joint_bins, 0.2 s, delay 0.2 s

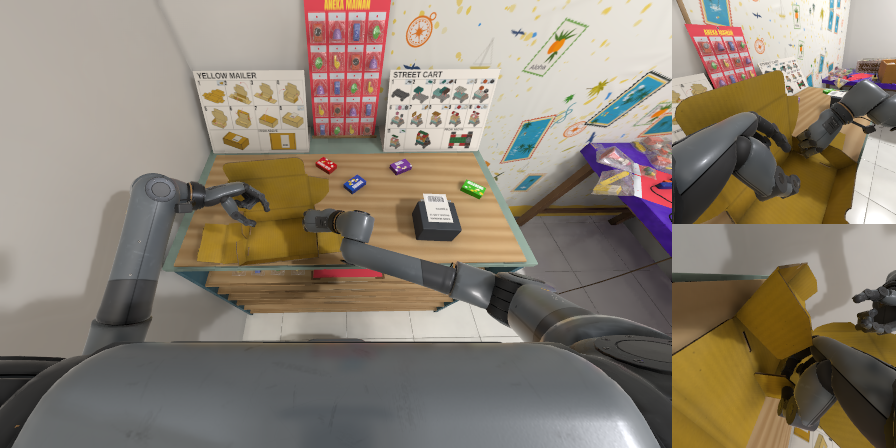R joints 26 31 -67 97 8 -24 -26, 530 67 50, 72 11 -69, -11 99 4, 0, tips 14 37 107, 24 51 108, 6 45 63, -14 43 56. L joints -4 31 6 122 75 -80 -6, 461 212 177, -19 -50 -85, -85 52 -12, 20, tips 18 -21 124, 26 -72 125, 6 -44 73, -13 -40 64. Torso joints 775. Base. Head 0 58. Camera 118 0 676, 53 0 -85, 0 -100 0

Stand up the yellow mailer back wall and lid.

128 128 128 129 128 128 128 0 128 128 128 128 128 128 128 128 128 128 128 128 109 104 145 121 146 137 137 127 128 128 128 128 128 128 128 128 128 128 128 128 127 128 128 128 128 128
